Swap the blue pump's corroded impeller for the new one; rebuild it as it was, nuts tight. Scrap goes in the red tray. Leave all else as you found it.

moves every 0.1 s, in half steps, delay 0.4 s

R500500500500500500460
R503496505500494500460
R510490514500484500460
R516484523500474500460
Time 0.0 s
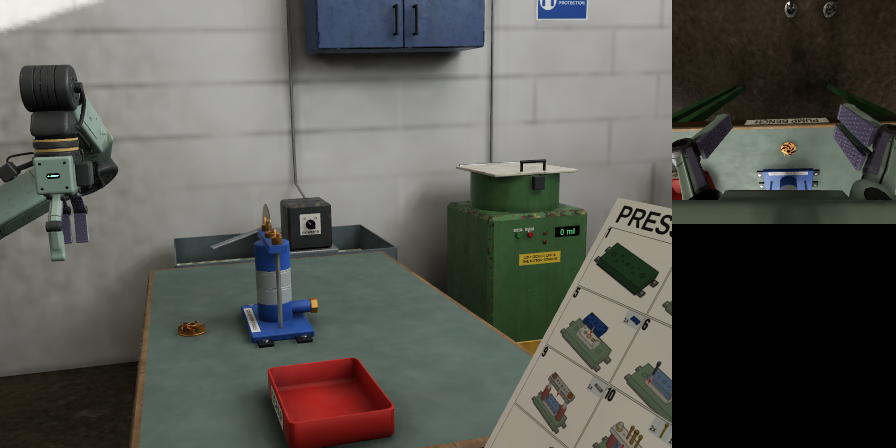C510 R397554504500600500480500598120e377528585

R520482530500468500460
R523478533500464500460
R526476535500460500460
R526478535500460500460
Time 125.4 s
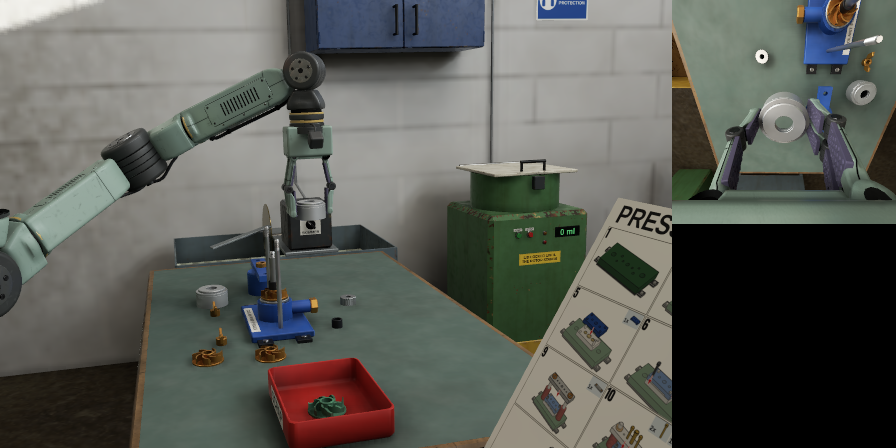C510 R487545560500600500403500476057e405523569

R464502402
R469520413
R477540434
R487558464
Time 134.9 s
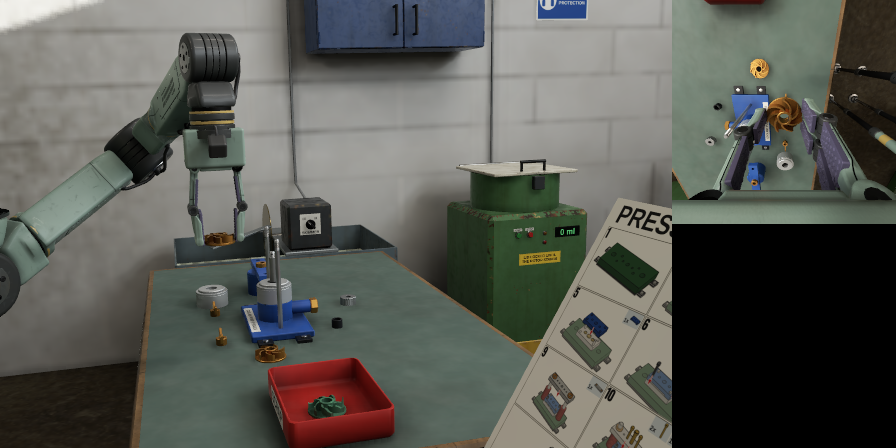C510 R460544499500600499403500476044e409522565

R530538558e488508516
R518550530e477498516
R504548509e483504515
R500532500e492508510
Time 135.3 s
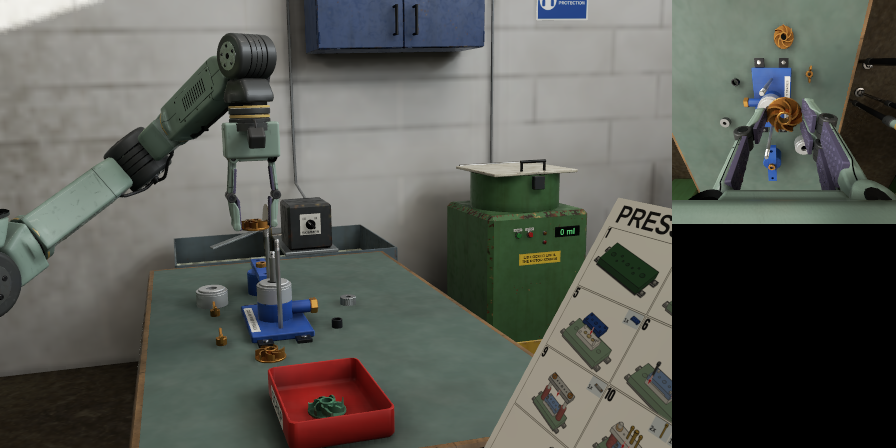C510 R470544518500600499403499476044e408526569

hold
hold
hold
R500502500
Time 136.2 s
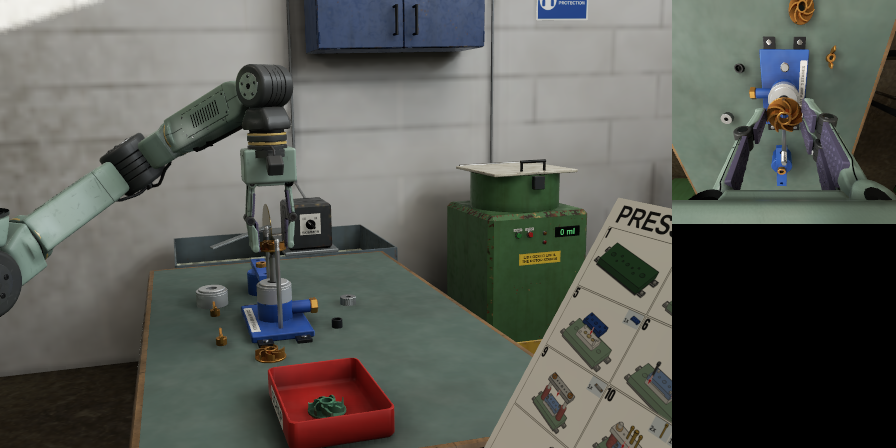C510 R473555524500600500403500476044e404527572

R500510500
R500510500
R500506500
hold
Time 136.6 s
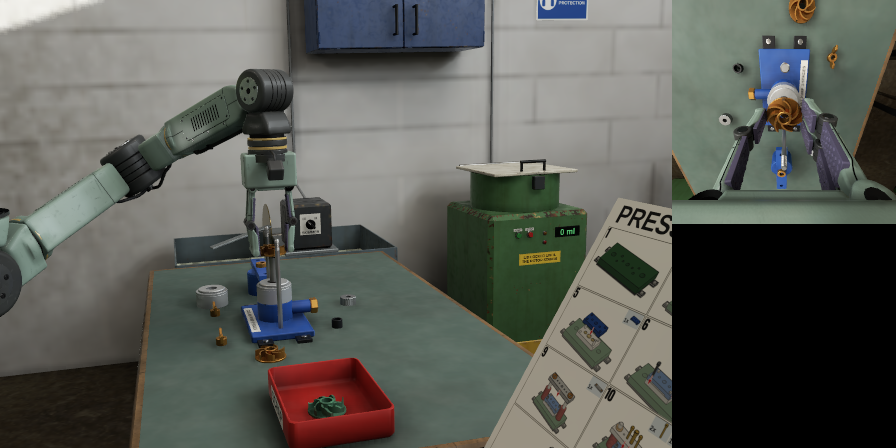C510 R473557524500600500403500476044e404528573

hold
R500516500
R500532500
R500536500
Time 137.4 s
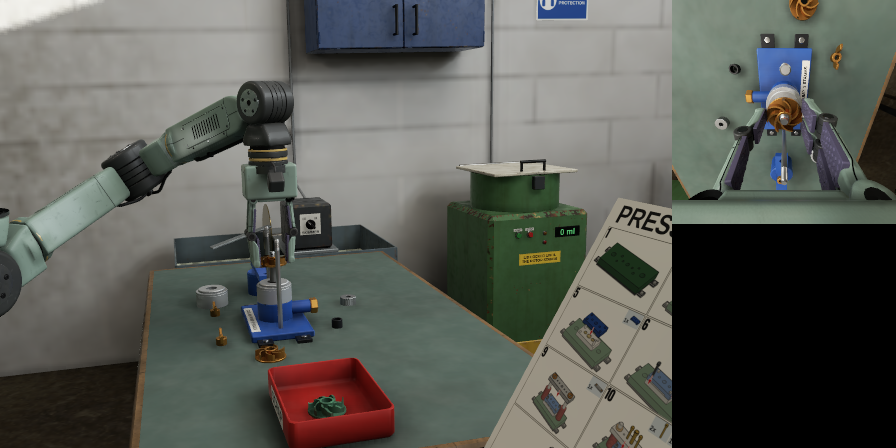C510 R474563524500600500403500476044e404531575

hold
hold
hold
hold
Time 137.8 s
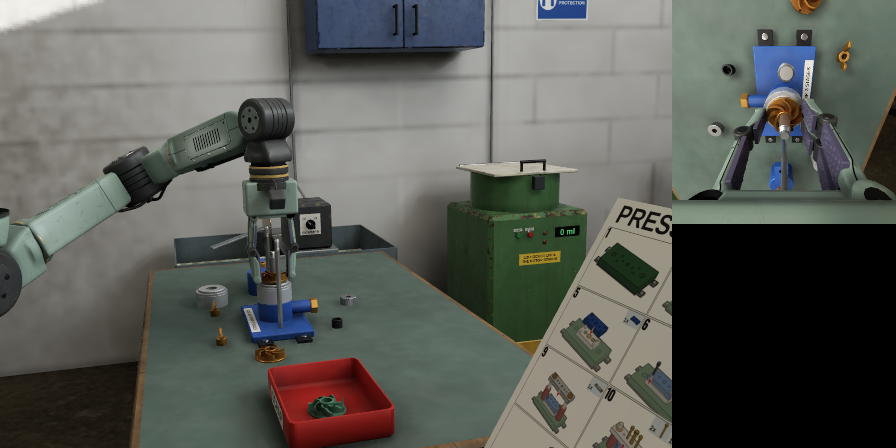C510 R474568524500600500403500476049e404533576

R500470500
R500436500
R499408498
R510400497500500500474
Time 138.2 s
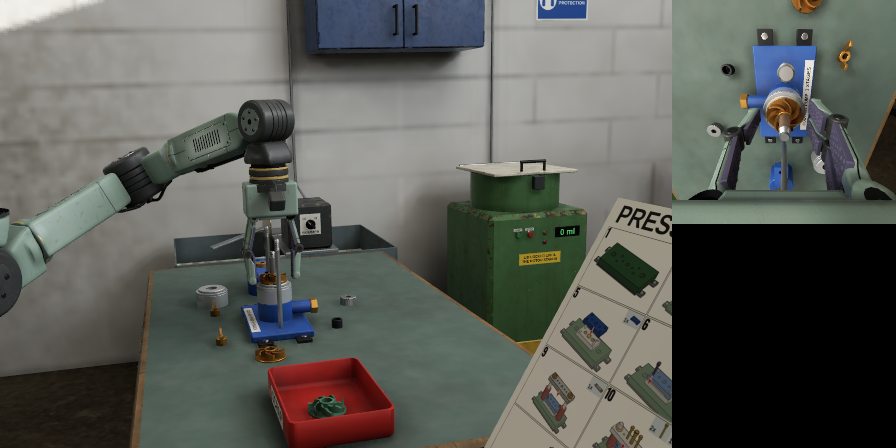C510 R473568524500600500403500476060e404533576

R543420489
R577454480
R597492475
R597522477
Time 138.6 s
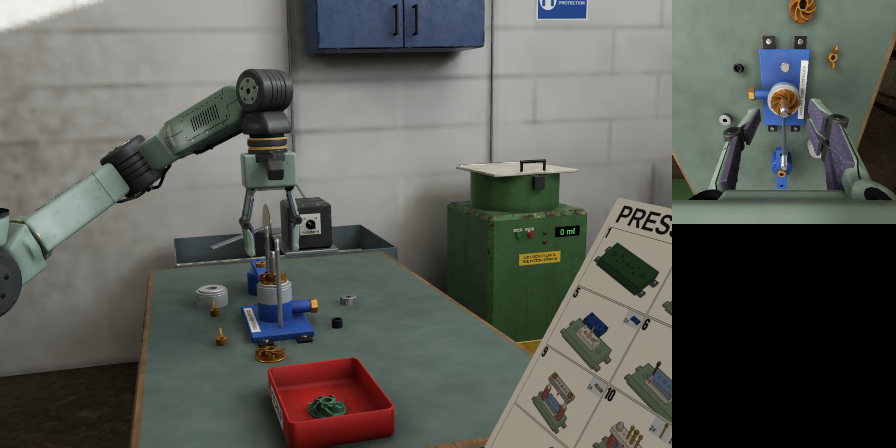C510 R474551524500600500403500476060e405525571

R576558482
R549590489
R526610495501500498500
R510612499
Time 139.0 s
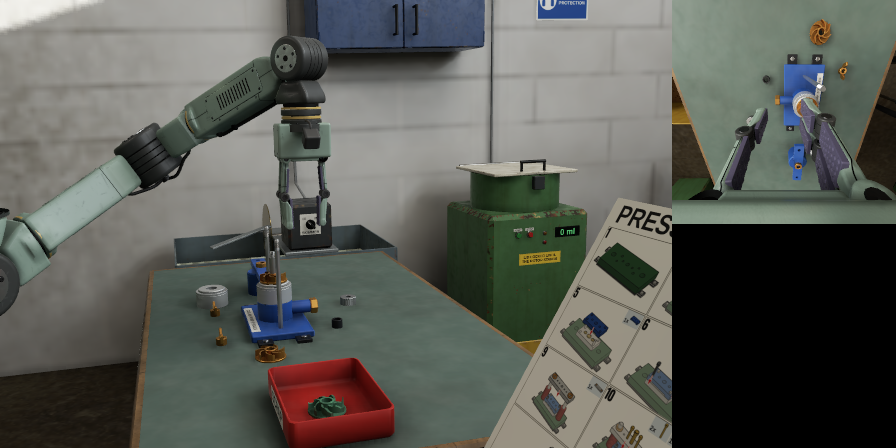C510 R493547519499600499403499476034e419523556

R502594499
R500570500
R498536501
hold
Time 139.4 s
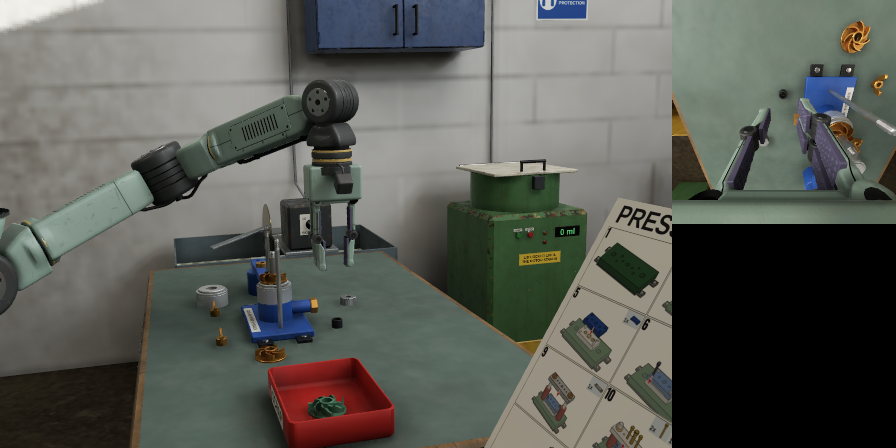C510 R499568518500600500403500476034e423533558

hold
hold
R502524499
R502546499
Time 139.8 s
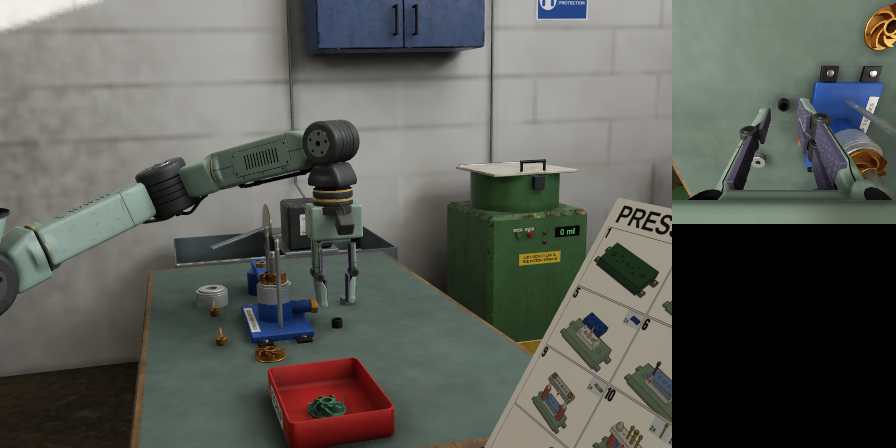C510 R499577518500600500403500476034e423537561

R501550502
R501536502
R498520501
hold
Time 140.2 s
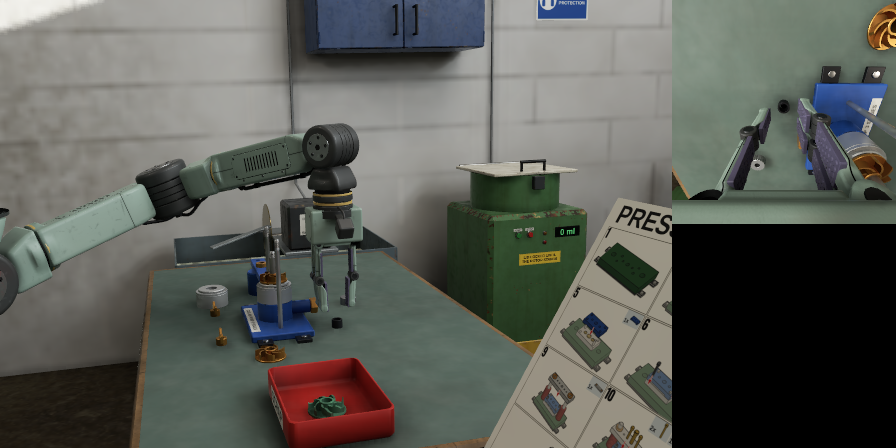C510 R499582518500600500403500476034e423540562

hold
R502498499500500500466
hold
hold
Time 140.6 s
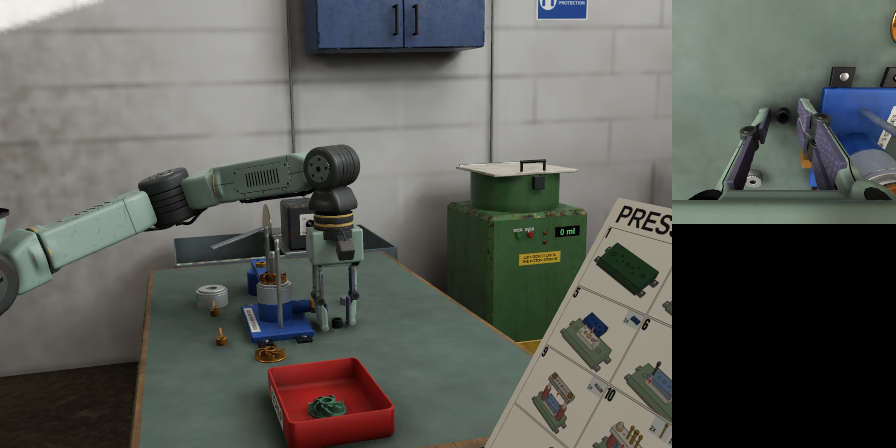C510 R499587518500600500403500476034e423542563

hold
hold
hold
hold
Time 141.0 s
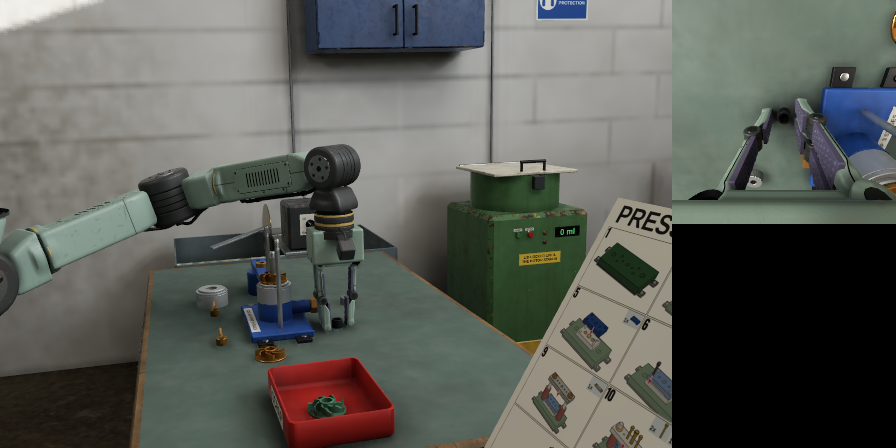C510 R499587518500600500403500476020e423542563

hold
hold
hold
R500470500
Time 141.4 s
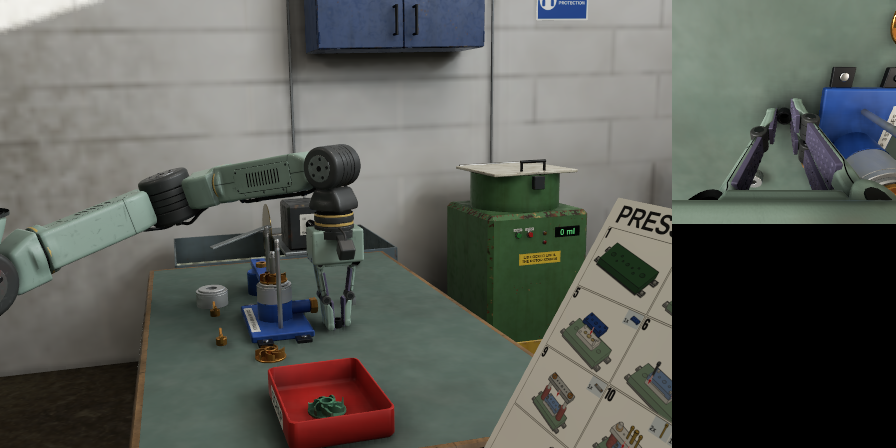C510 R499587518500600500403500476016e423542563

R500438500
R498408499
R498394501
R499388498
R496388499
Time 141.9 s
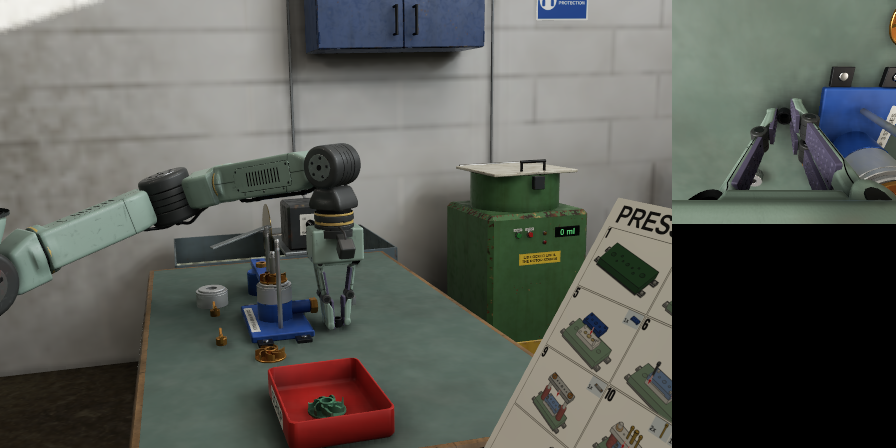C510 R500583518500600500403500476016e423539562

R474396505
R450412513
R421442523
R403480525
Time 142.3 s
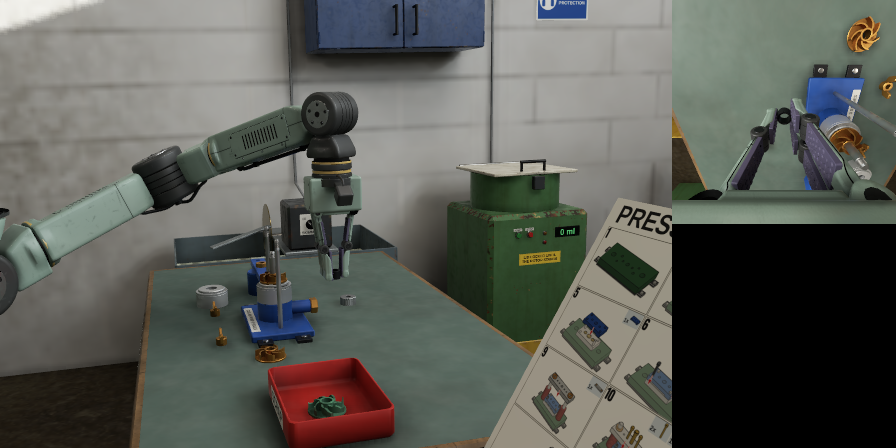C510 R499560518500600500403500476016e423528555

R409512524
R426534519
R457550511
R485556504
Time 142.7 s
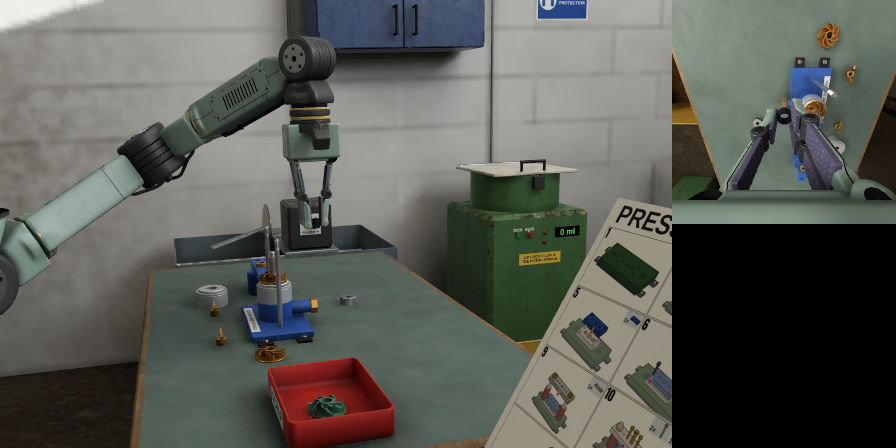C510 R486544521501600501403501476016e412521562

R500538500
hold
hold
hold
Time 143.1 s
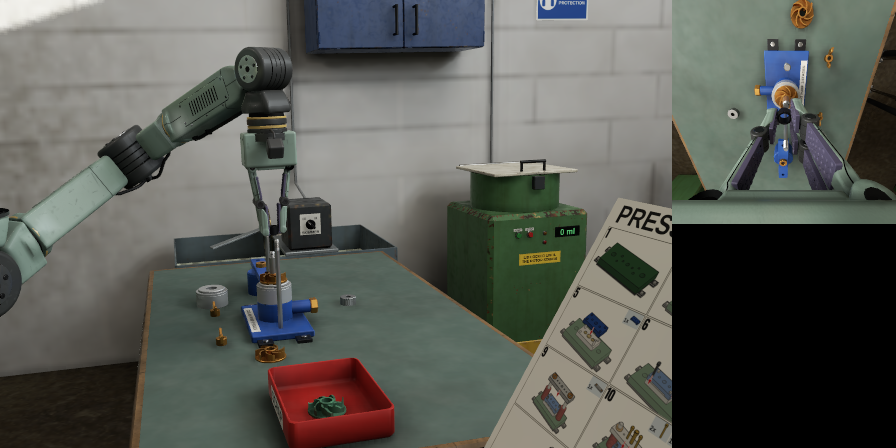C510 R473551524501600500403501476016e404525571

R500502500
R500506500
R500508500
R500510500
R500508500
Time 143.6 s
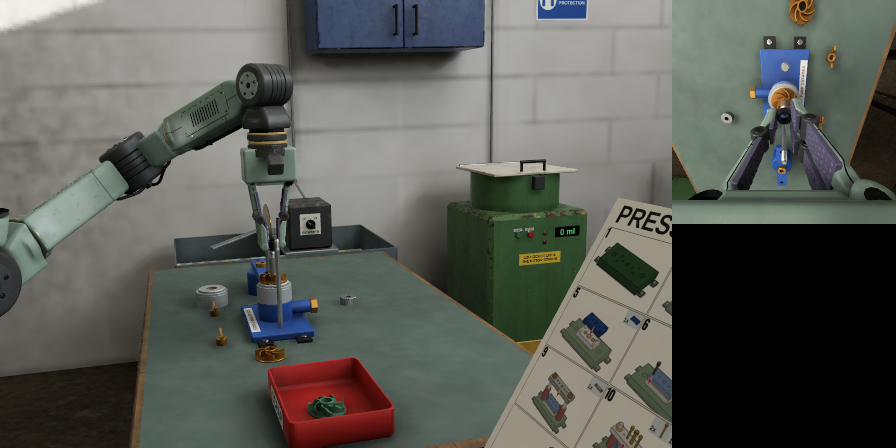C510 R474555524500600500403500476016e404526572

R500508500
R500510500
R500510500
R500508500
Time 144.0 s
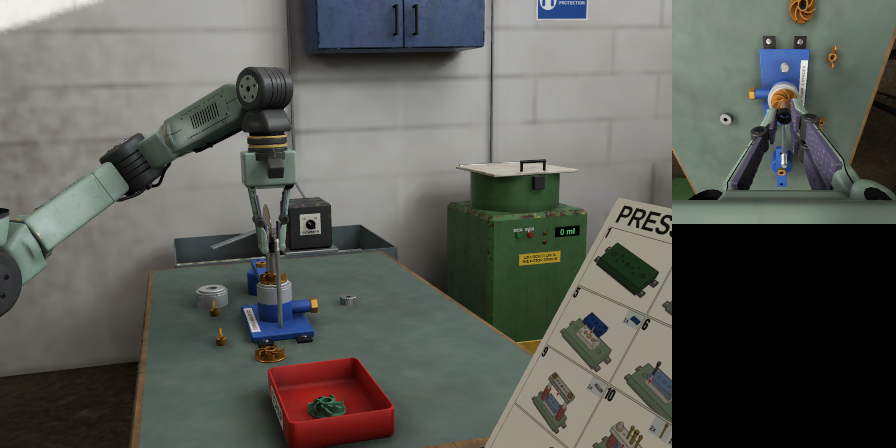C510 R474556524500600500403500476016e404527572

R500506500
hold
hold
hold
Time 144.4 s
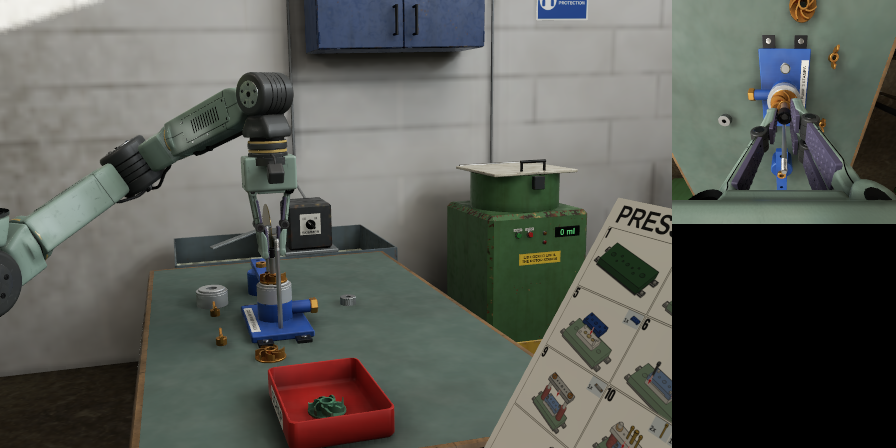C510 R474558524500600500403500476016e404528573

R500514500
R500530500
R500530500
R500520500500500500516
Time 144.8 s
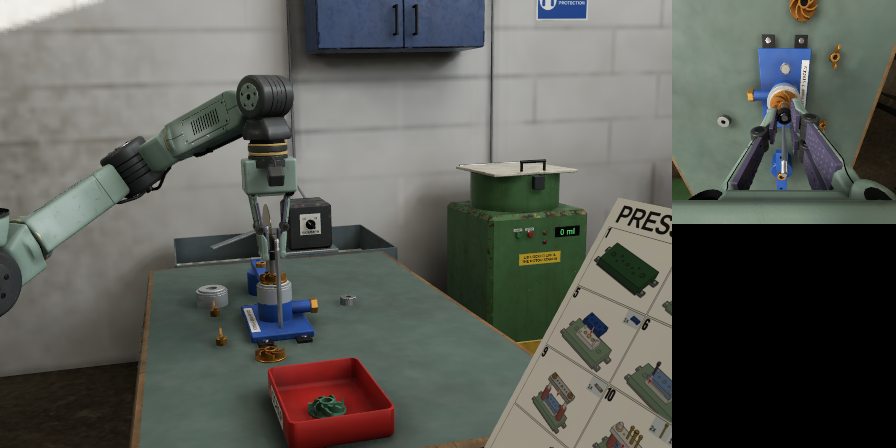C510 R474559524500600500403500476016e404528573

R500510500
hold
hold
hold
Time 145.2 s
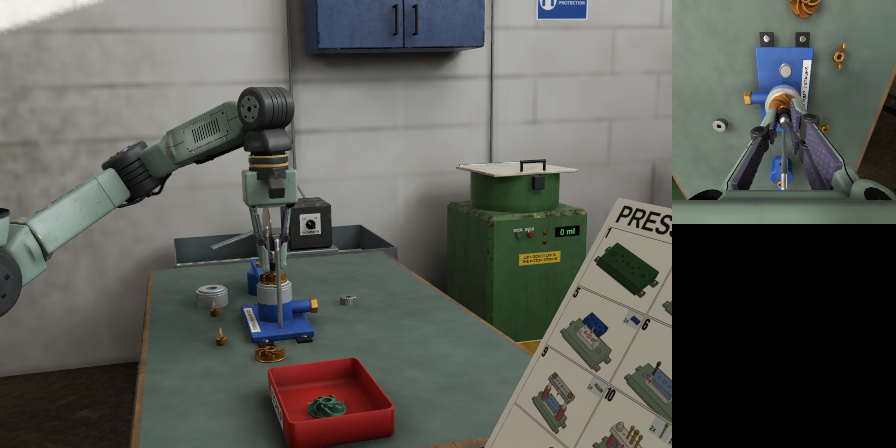C510 R474564524500600500403500476017e404531574

hold
hold
hold
R500470500
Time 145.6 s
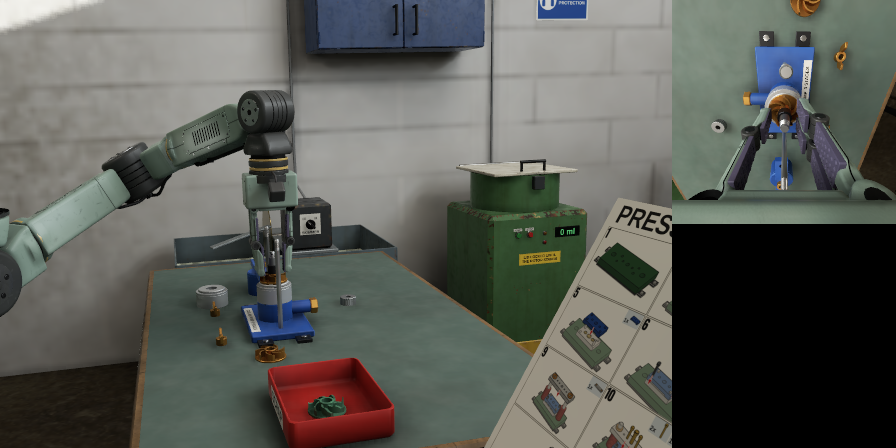C510 R474565524500600500403500476032e404531575

R499438502500500500540
R493412506500500500540
R481408515500500500540
R457434540500500500538
R432470565
R421494576
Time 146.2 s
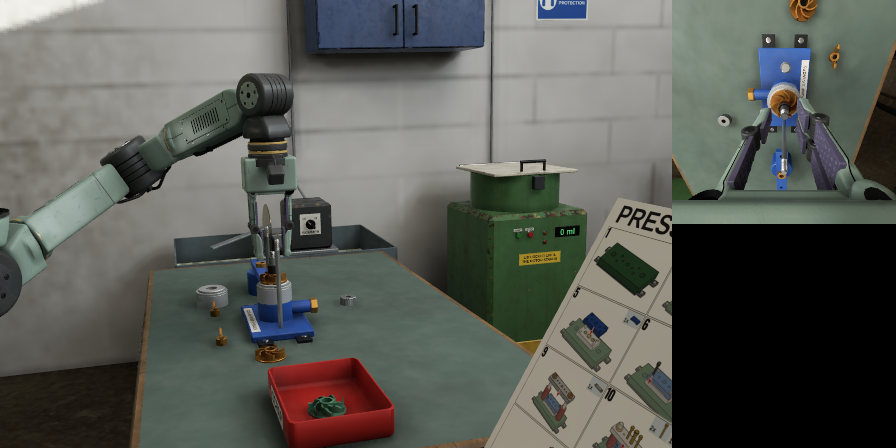C510 R473554525500600500403500476036e404526572

R417502577
R419510577e406518543
R420522574e397514535
R434550563e397510527
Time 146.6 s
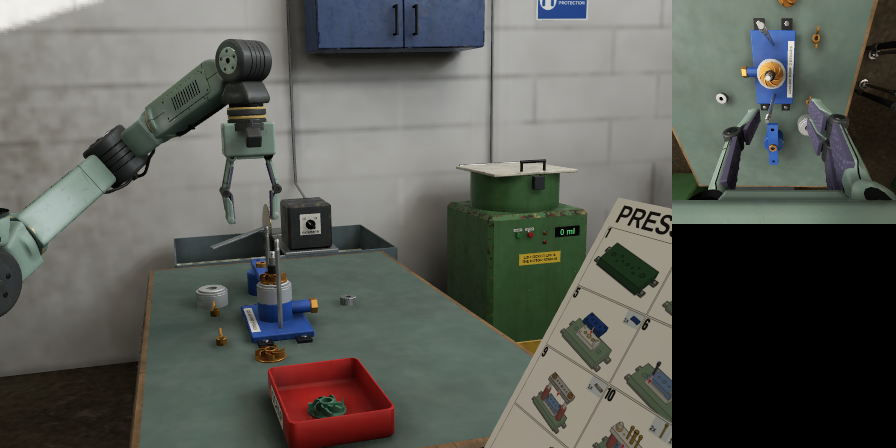C510 R460544537500600500403500476070e391524578

R455578543e419524523
R475600525e441526518
R490606509e459520511
R498588501e477518508
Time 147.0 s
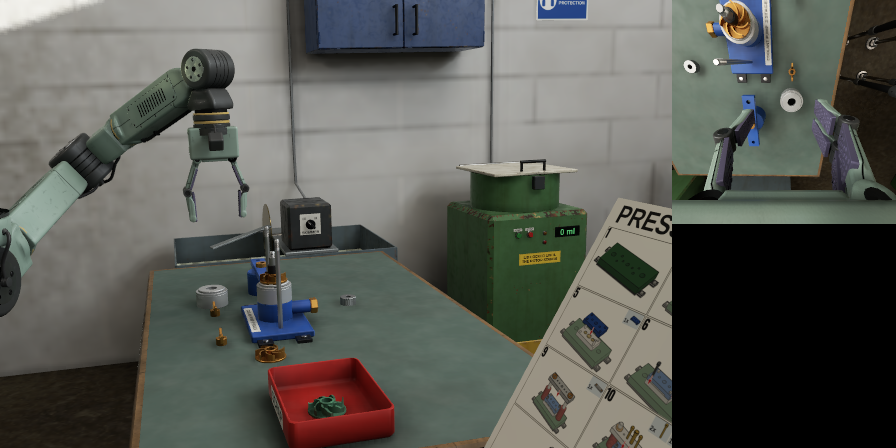C510 R444550551501600500403501476074e370527586

R500566500
R500538500
hold
hold
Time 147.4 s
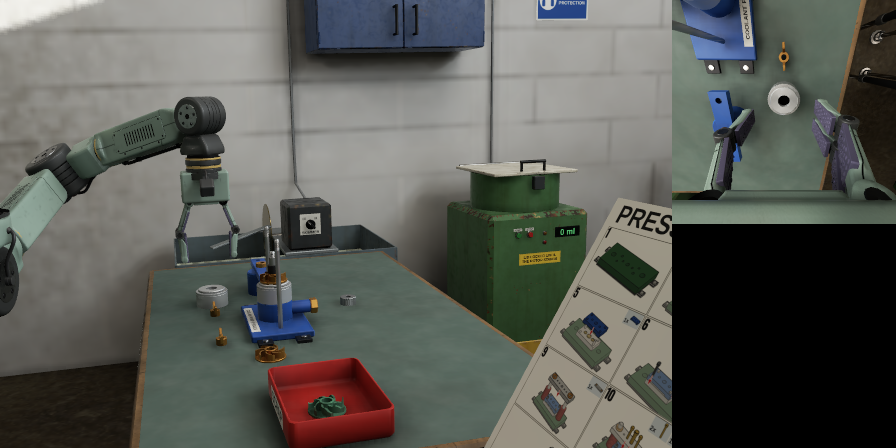C510 R441570555500600500403500476074e361532589

hold
R500526500
R500550500
R500552500
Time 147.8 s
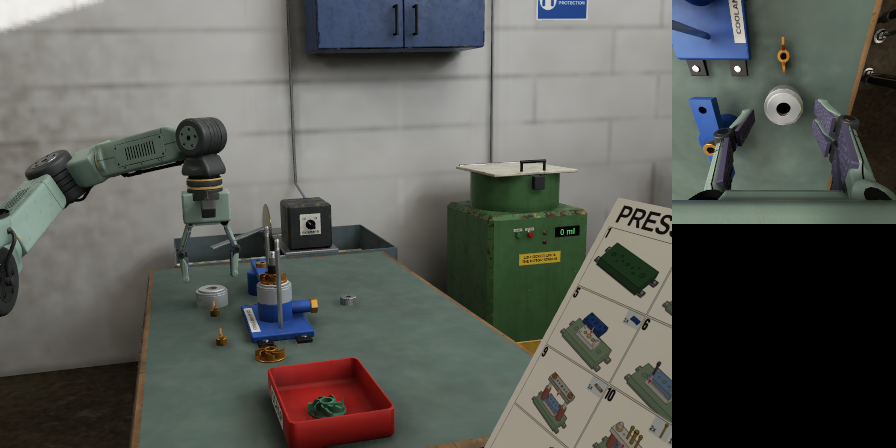C510 R441575555500600500403500476074e360535589

R500538500
R500522500
hold
hold
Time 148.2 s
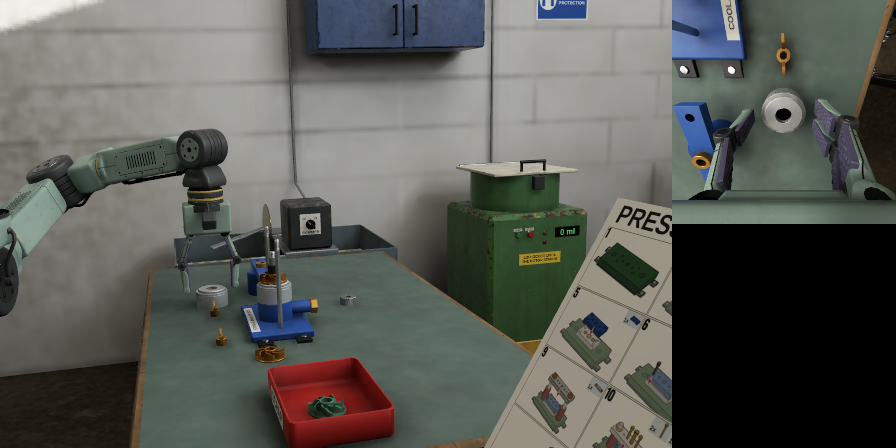C510 R441583554500600500403500476074e360538591

R500500500500500500460
R500500500500500500460
R500500500500500500460
R500500500500500500460
R500500500500500500460
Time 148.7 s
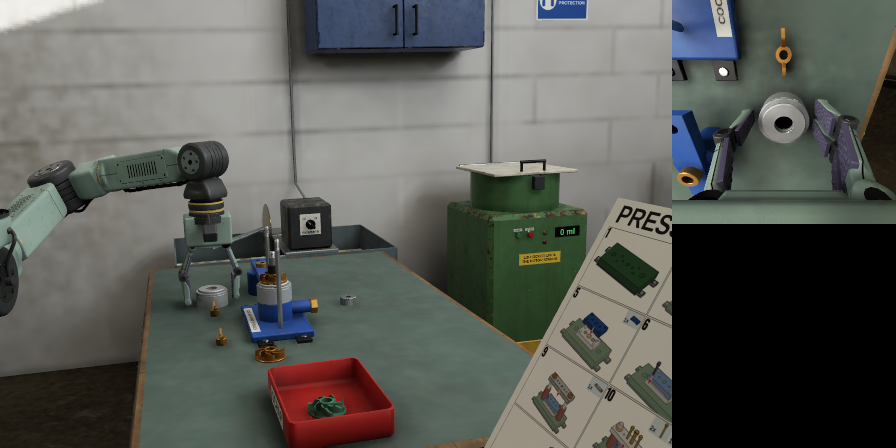C510 R441586554500600500403500476074e360540591

R500500500500500500490
R500500500500500500490
R500500500500500500490
hold
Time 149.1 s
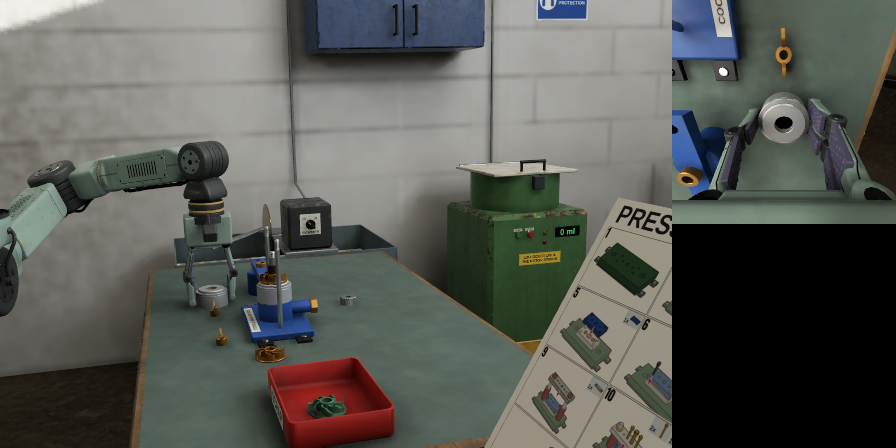C510 R441586554500600500403500476057e360540591

hold
hold
hold
R500472500
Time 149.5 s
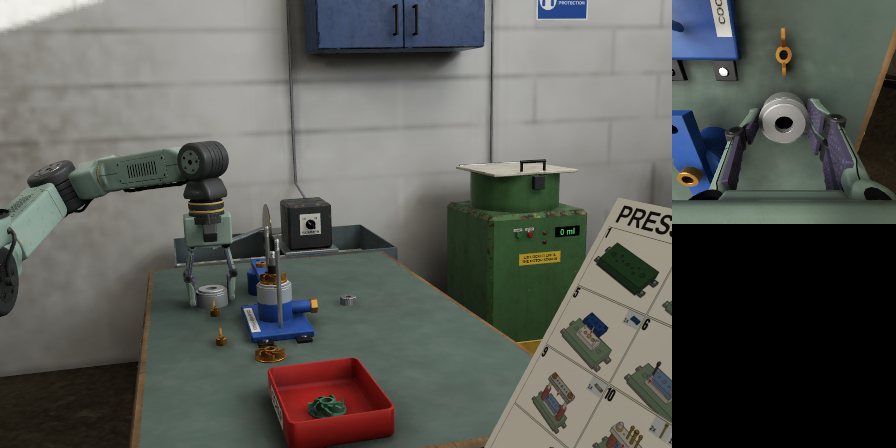C510 R441586554500600500403500476057e360540591

R500442500
R500414500
R500400500
R502394499
R505394495
R516398483
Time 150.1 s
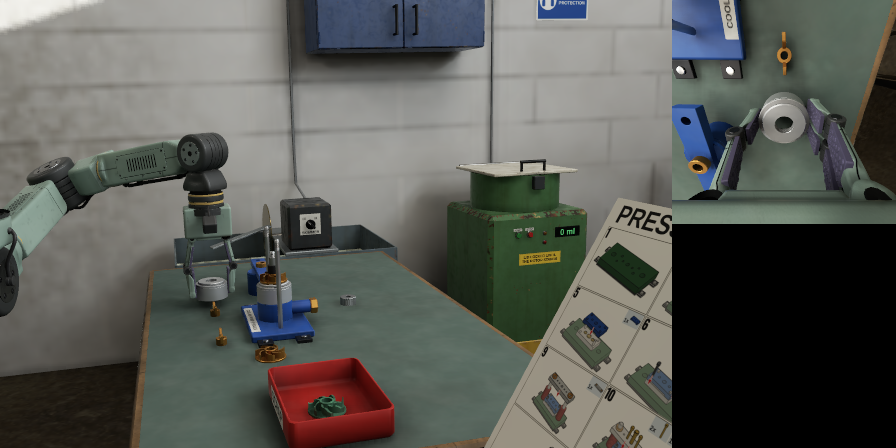C510 R441578555500600500403500476057e360535590

R531408469e553458474
R551434451e573468473
R567462439e588480471
R575482431
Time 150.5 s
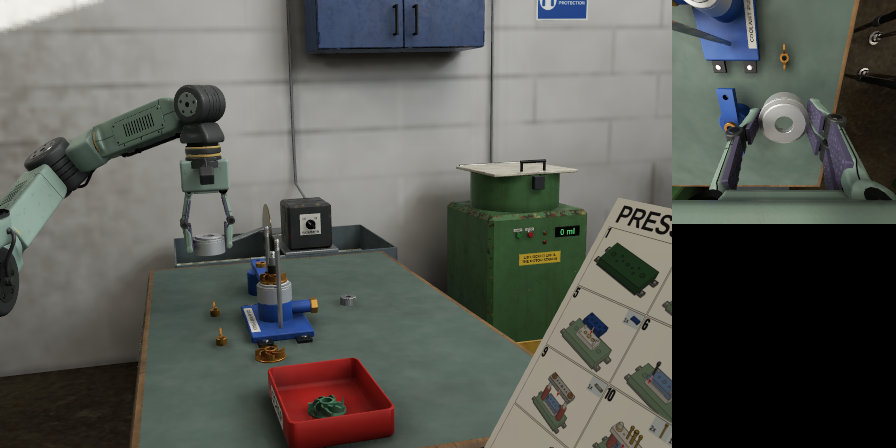C510 R442555554500600500403500476057e365524585

R576494427
R577500424
R575506429
R558524446
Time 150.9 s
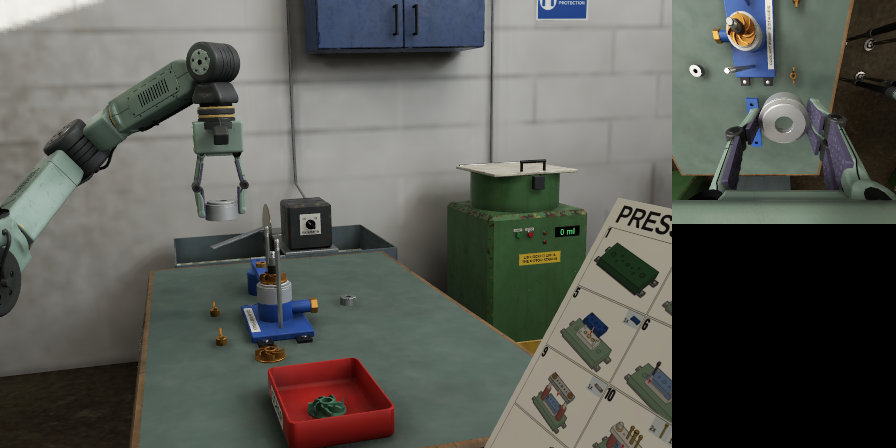C510 R454543543499600500403499476057e383519578

R540546465
R520564482
R507570494
R500566500
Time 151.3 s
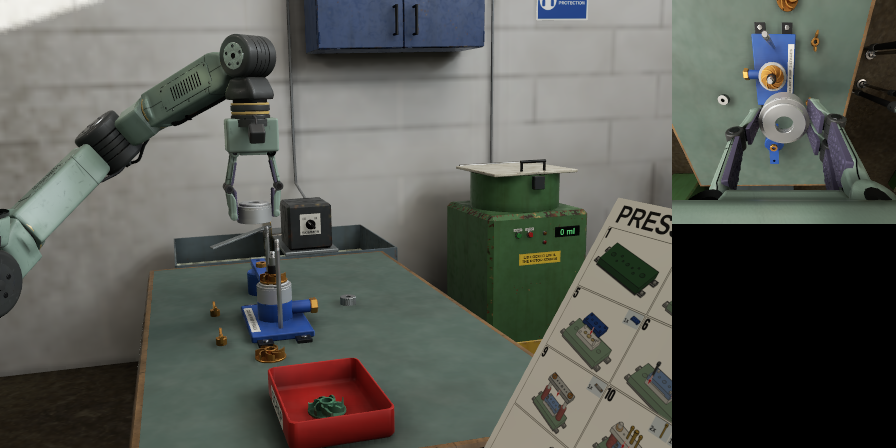C510 R470544527499600500403499476057e399516569

R498554501
R499532502
hold
hold
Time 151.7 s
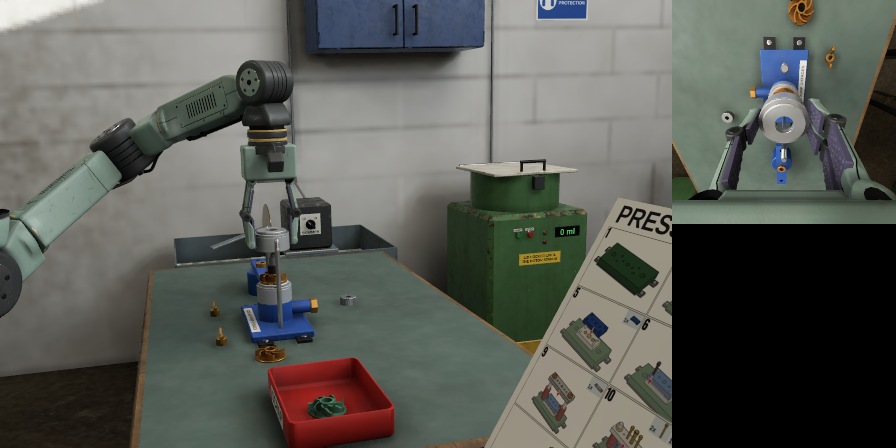C510 R474557524500600500403500476057e401522571

hold
hold
R500502500
R500508500
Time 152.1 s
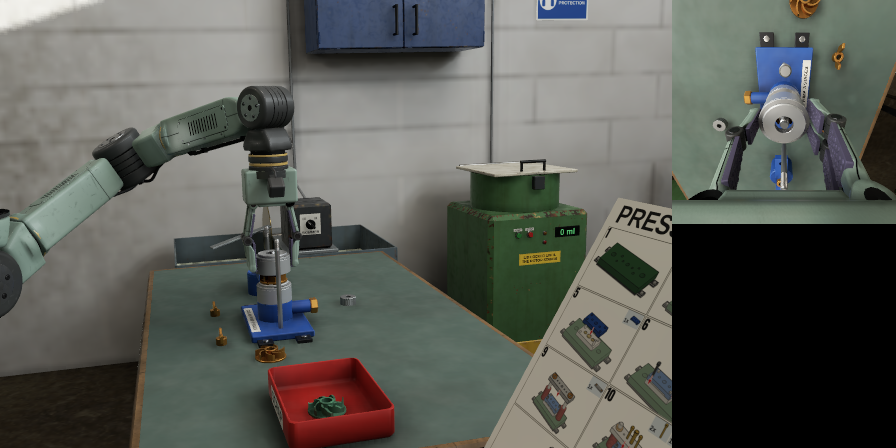C510 R473563524500600500403500476057e401524573

R500510500
R500510500
R500510500
R500510500
R500510500
R500510500
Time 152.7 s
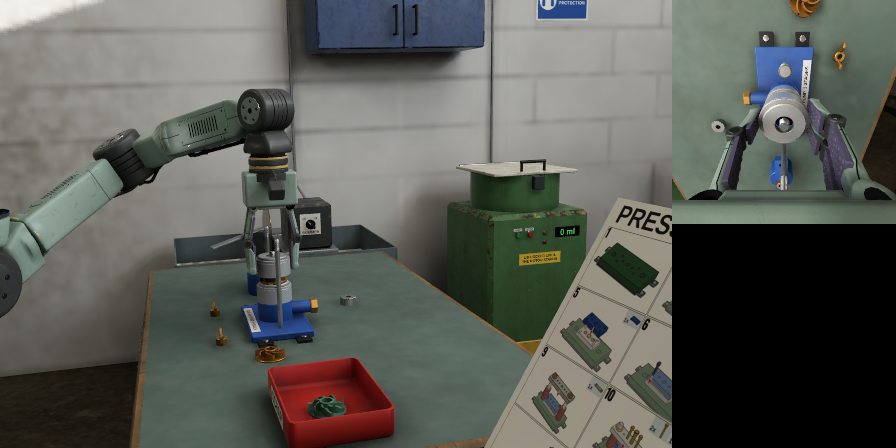C510 R473565524500600500403500476057e401525573

R500510500
R498508501
R498504501
hold
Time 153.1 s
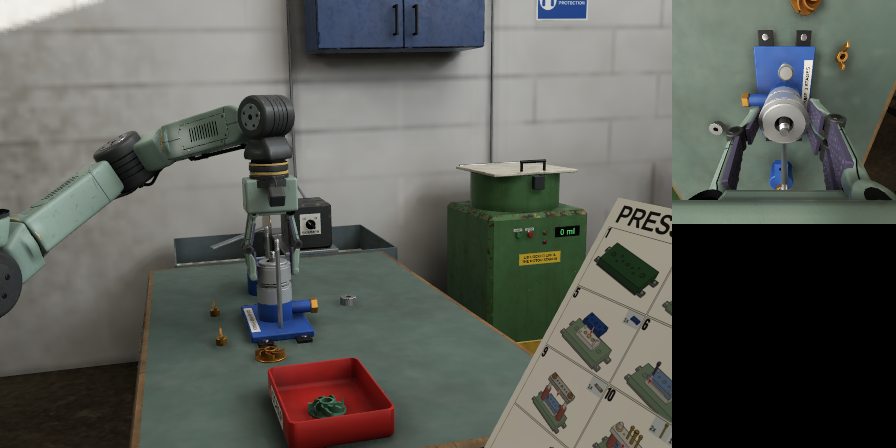C510 R474567524500600500403500476057e401526574

R500498500
hold
hold
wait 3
R500500500500500500515
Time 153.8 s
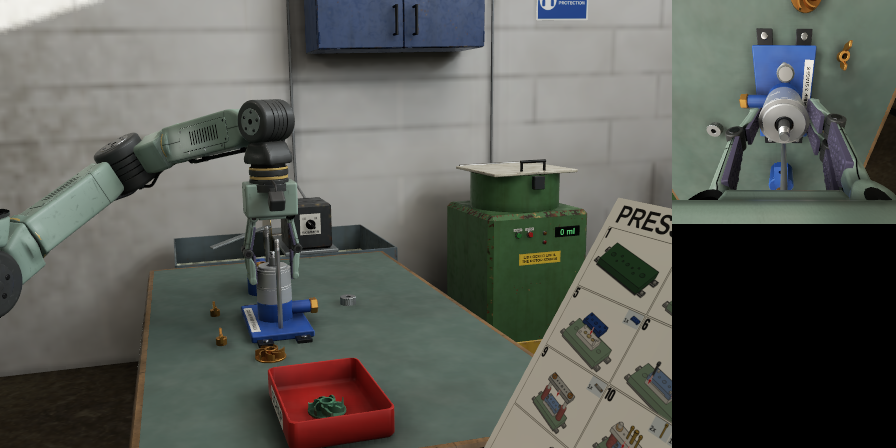C510 R473568524500600500403500476057e401527574

hold
hold
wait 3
R499490498
R499462498
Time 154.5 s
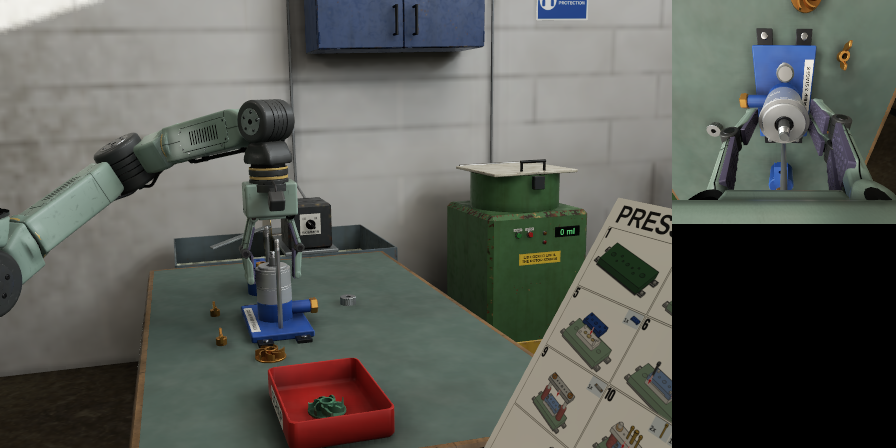C510 R473568524500600500403500476072e401527574

R500432500
R500408500
R500404484500500500490
R503426448
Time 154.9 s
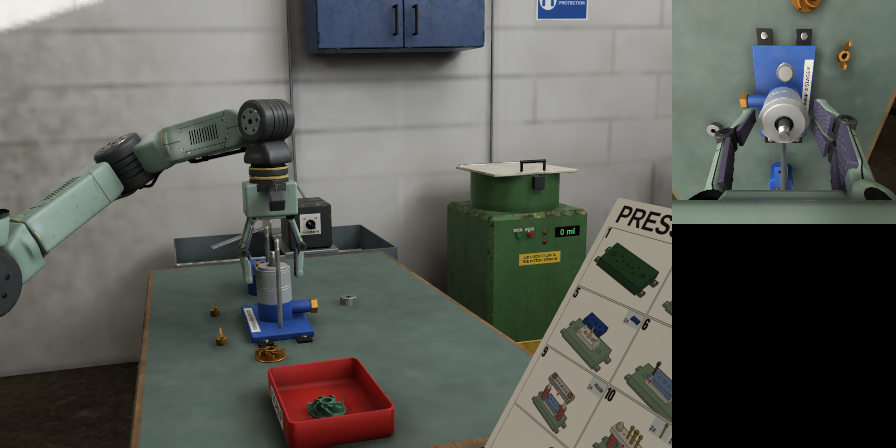C510 R473567524500600500403500476072e401525573

R505458414e538478455
R504484398500502500500e556500454
R503502392e554506455
R504518396
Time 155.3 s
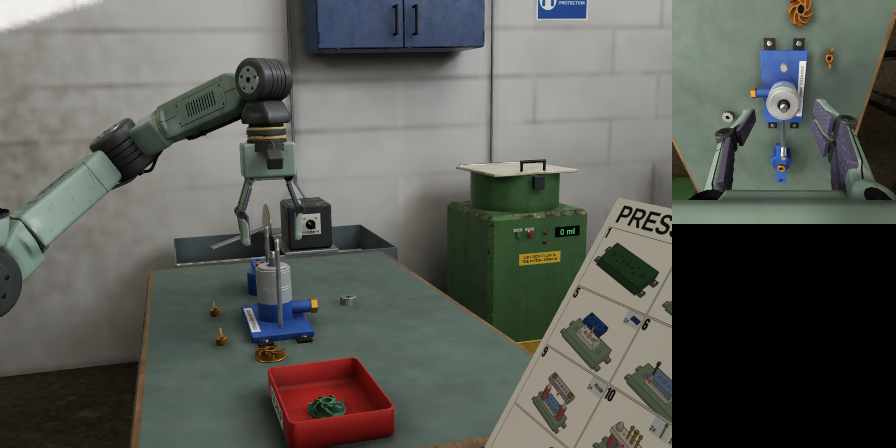C510 R473548521500600500403500476070e403517566

R504538404
R504570427
R502594458
R502606483
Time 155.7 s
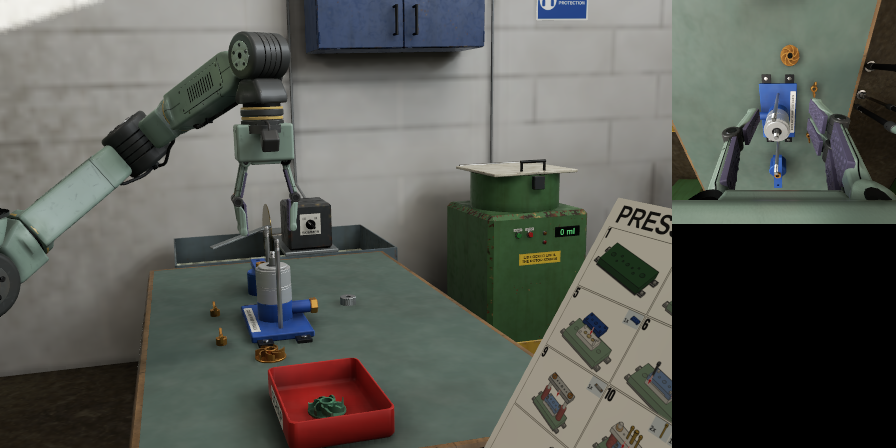C510 R474545500500600500403500477062e414517556

R501604496
R501582502
R499554502
R498526501
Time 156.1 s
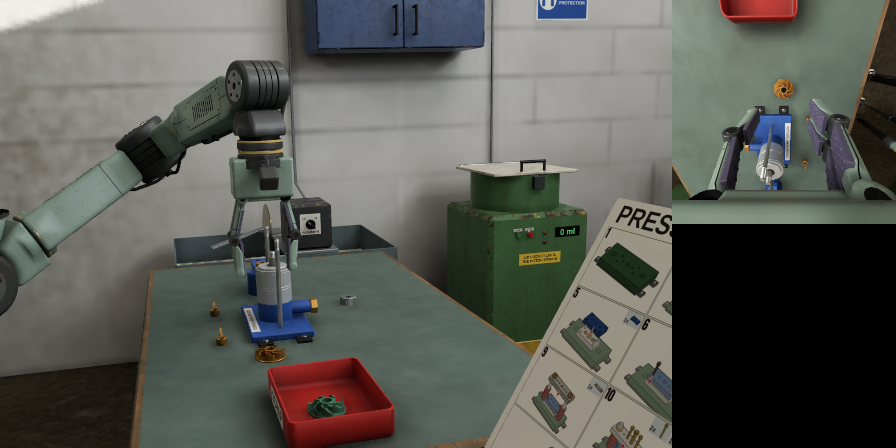C510 R475561486500600500403500477062e420522555

hold
hold
R502524501
R502546501
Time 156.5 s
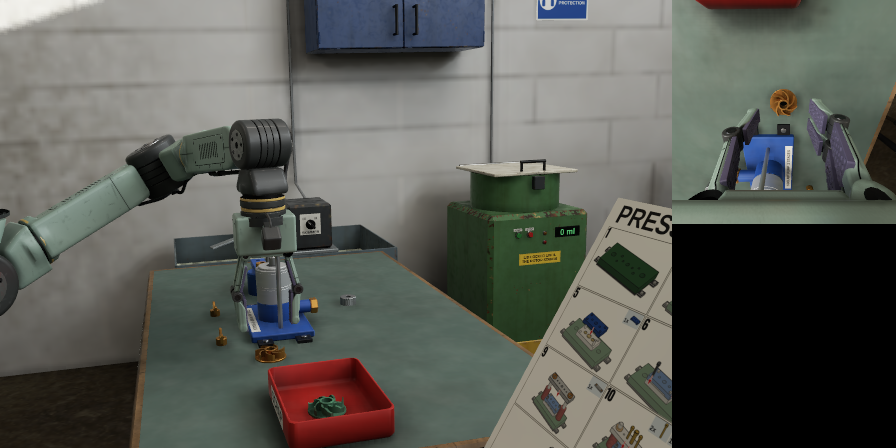C510 R475577486500600500403500477062e421528558

R501550502500498500500
R500536500
R500518500
R500506500
